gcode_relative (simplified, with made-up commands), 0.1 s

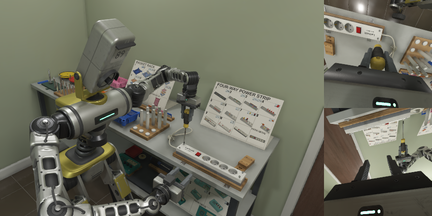R 426 105 146, 1 100 0, -100 1 -1, 50. L 254 385 220, 0 0 -100, -100 3 0, 33. Base. Camera 774 -537 793, -53 72 -45, 79 61 5

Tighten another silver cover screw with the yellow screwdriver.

T2 G91 G1 X0.1 Y0.1 Z-0.5 A-0.1 B0.0 C12.0 S22.8
